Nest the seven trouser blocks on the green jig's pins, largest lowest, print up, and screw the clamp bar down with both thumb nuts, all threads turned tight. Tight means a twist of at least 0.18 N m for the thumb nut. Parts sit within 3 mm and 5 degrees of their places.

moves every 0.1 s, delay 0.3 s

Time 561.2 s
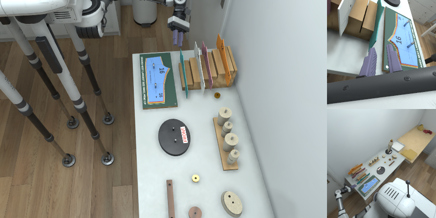C559 R518737482494540409419444481022e432704550

R529490501495503473500
R525492497496503477500
R518497490497502484500
R511501485498501491500
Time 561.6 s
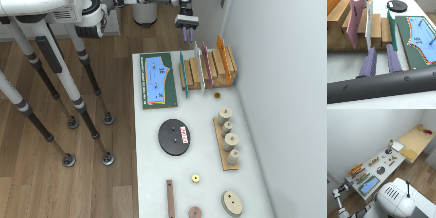C559 R531732484505532405403480488022e438713546

R506504480
R503505479500500499500
R501504485
hold
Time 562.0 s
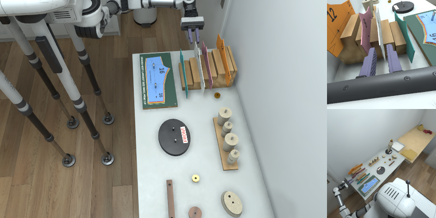C559 R538731479508527404400499492022e443720543

hold
hold
R500500500500500500478
hold
hold
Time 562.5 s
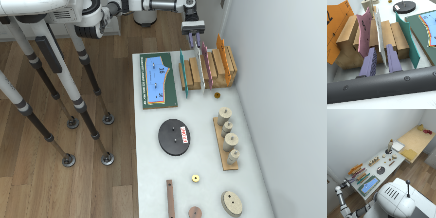C559 R538733474508528404400500492022e445721542

hold
hold
hold
R500494501
R500483501
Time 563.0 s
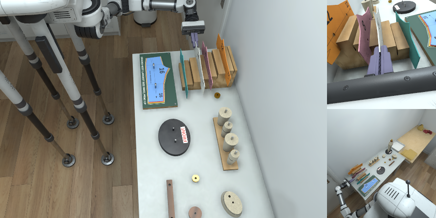C559 R538733474508528404400500492001e445721542

R500472503
R498467504500500501500
R492467503499500505500e497480508
R484470501499499511500
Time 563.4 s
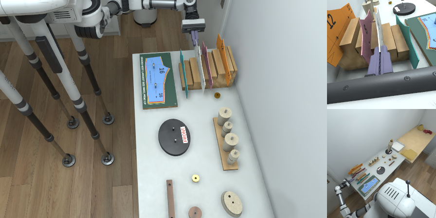C559 R538728475508528404400500492001e445720543

R476476499499499518500
R468485497499499524500
R462495495498499528500
R460505494498499530500
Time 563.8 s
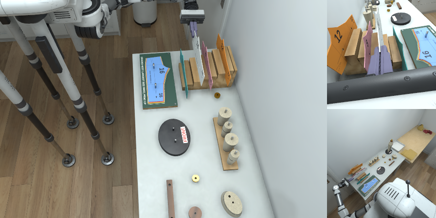C559 R534716476506528404401489491001e444712546

R460511494498499531500e475486506
R461516495499499531500
R462518495499499531500
R464519495499499531500
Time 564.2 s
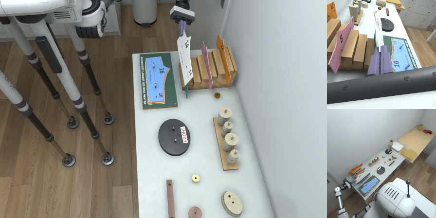C559 R519715474496527404413452490001e435706549

R465519495499499530500
R466519495499499530500
R469519495499499528500e487490501
R473520496499500526500
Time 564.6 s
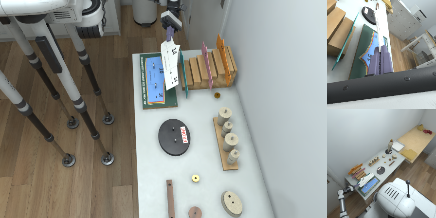C559 R506721472488523403437423489001e426701551

R480522497499500520500
R488525498499500512500
R495520499500500505500
R498511500500500502500
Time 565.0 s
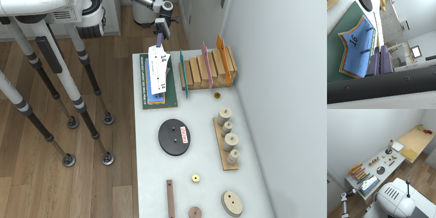C559 R492730470481515403476403490001e420698551

hold
hold
hold
R501501500
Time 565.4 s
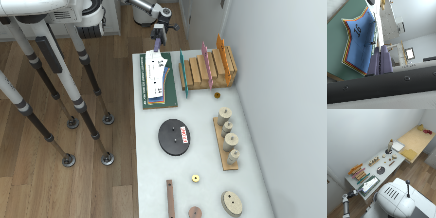C559 R490736470480513403484402490001e419700551

R501502500
R500504500
R500505500
R502504501
R503502502
